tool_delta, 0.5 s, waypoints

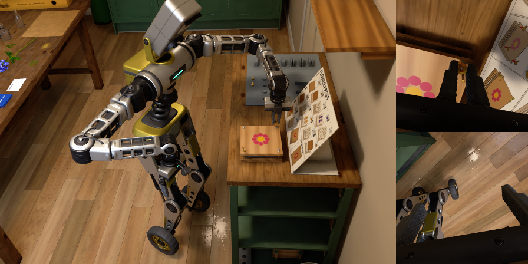R -174 1128 975, 0 100 0, -54 0 -84, 110. L 267 1160 1347, 0 100 0, 100 0 -5, 13. Base. Camera 1253, -5 67 74, 100 8 0

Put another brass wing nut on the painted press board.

R500500500 L494501502500500500487 B500500500
